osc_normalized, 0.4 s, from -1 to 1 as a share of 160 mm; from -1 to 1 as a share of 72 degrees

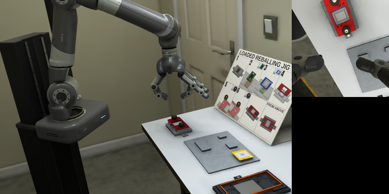R 491 160 171, 0 0 -100, 94 35 0, 50, tips 0 -38 159, 30 125 157, 0 35 162, -30 125 157. Base. Camera 1036 -916 644, -50 79 -35, 86 49 -13

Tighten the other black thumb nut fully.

[0.000, -0.005, 0.028, 0.000, 0.000, 0.000, 0.34, 0.000, 0.000, 0.000, 0.000, 0.000, 0.000, 0.000, 0.000, 0.000, 0.000, 0.000, 0.000, 0.000, 0.000, 0.000]
